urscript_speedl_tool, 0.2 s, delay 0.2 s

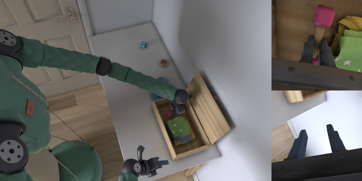R 127 1128 239, 73 64 23, 61 -77 19, 40. L 255 1318 614, 0 100 0, 30 0 -95, 13. Base. Camera 2155, -1 86 51, 100 1 0

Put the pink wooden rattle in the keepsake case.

speedl(in_tool([0.000, 0.000, 0.000, 0.00, 0.00, 0.00]), a=5) # right
rq_move(161) # right
speedl(in_tool([-0.003, 0.002, 0.046, 0.00, 0.00, 0.00]), a=5) # left
rq_move(233) # left
set_base([0.000, 0.000, 0.00])
